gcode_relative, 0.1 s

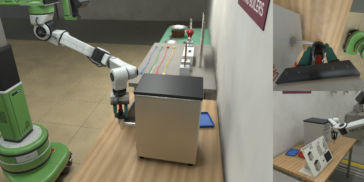R 870 -256 194, 0 0 -100, -96 -27 0, 44. Base. Camera 1245 -1320 888, -23 87 -44, 97 25 -3

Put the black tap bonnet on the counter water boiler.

G91 G1 X0.2 Y0.0 Z-2.3 A0.0 B0.0 C0.0 S34.6
